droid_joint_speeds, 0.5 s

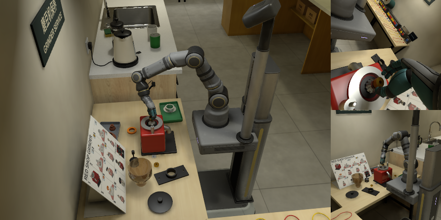R joints 10 23 -3 99 31 83 -136, 415 4 215, 1 -1 -100, -38 92 -1, 32, tips 13 17 105, 20 61 106, 6 61 105. Torso joints 509. Base. Camera 433 1270 1252, -6 -78 -62, -100 8 -1

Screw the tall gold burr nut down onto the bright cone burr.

[-0.13, 0.25, 0.35, -0.29, -0.93, 0.35, -1.06, 0.60, 0.000, 0.000, 0.000, 0.000, 0.000, 0.000, 0.000, 0.000, 0.000, 0.000, 0.000, 0.000, 0.000]
